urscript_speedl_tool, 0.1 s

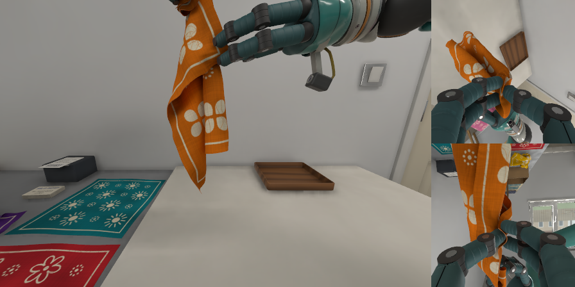R 14 -71 233, -97 24 -1, 1 0 -100, 0, tips 0 -5 143, 12 5 145, -12 6 145. L -48 -158 251, 46 79 41, 36 -59 73, 0, tips 0 8 143, 12 -8 145, -12 -8 145. Base. Head 0 14. Camera 1075, 0 24 97, 100 0 0

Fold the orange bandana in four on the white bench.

speedl(in_tool([0.000, 0.000, 0.000, 0.00, 0.00, 0.00]), a=5) # right
rq_move(255) # right
set_thumb([0.000, 0.000, 0.000]) # right
set_index([0.000, 0.000, 0.000]) # right
set_middle([0.000, 0.000, 0.000]) # right
speedl(in_tool([-0.001, 0.003, -0.003, 0.00, 0.00, 0.00]), a=5) # left
rq_move(255) # left
set_thumb([0.000, 0.065, 0.025]) # left
set_index([0.000, -0.050, 0.015]) # left
set_middle([0.000, -0.050, 0.015]) # left
set_base([0.000, 0.000, 0.00])
set_head([0.00, 0.00])
